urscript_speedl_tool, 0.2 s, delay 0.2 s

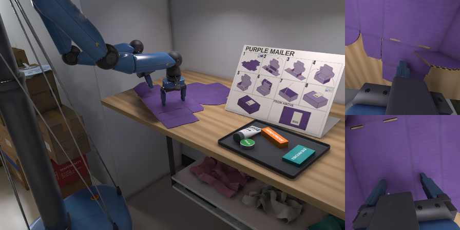R -45 542 1320, -10 97 24, 93 0 38, 93. L -166 517 1496, 21 98 7, -91 22 -36, 0. Base. Camera 559, -4 43 90, 100 9 0

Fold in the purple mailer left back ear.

speedl(in_tool([0.000, 0.000, 0.000, 0.00, 0.00, 0.00]), a=5) # right
rq_move(0) # right
speedl(in_tool([-0.078, -0.165, 0.042, -0.36, 0.00, 0.00]), a=5) # left
rq_move(255) # left
set_base([0.000, 0.000, 0.00])
